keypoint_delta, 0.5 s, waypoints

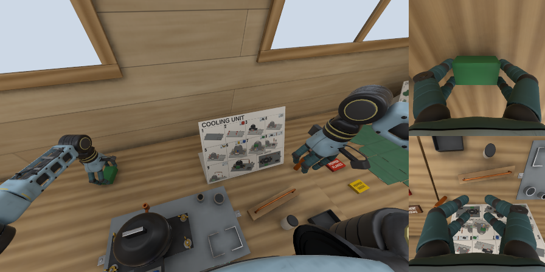R 329 378 243, -1 100 0, -96 -1 -28, 26, tips 18 -21 131, 19 21 131, -19 21 131, -19 -21 131. L -463 592 323, 0 100 0, 9 0 -100, 73, tips 18 43 131, 19 -46 131, -19 -45 131, -19 44 131. Base. Camera 625, 0 72 70, 100 0 0

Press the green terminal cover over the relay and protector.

R500500501504500500495500498t500500500i500500500m500500500r500500500 L515462484488499516511499484t500476496i500537493m500537493r500466494 B500500500
